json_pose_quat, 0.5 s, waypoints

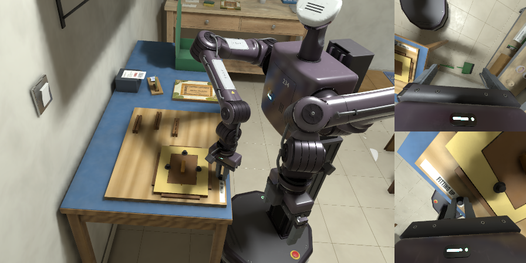R 353 97 32, 0 0 -100, 60 -80 0, 17. L 361 454 260, 0 0 -100, 0 100 0, 110. Base. Camera 711 820 874, -25 -74 -63, -96 28 6
{"right": {"position": [0.353, 0.097, 0.032], "rotation": [0.002, 0.948, 0.317, -0.001], "gripper": 0.017}, "left": {"position": [0.361, 0.454, 0.260], "rotation": [0.001, 0.000, -1.000, 0.001], "gripper": 0.110}, "base": [0.000, 0.000, 0.000]}

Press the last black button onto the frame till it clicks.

{"right": {"position": [0.355, 0.096, 0.048], "rotation": [0.002, 0.950, 0.314, -0.001], "gripper": 0.000}, "left": {"position": [0.361, 0.454, 0.259]}}
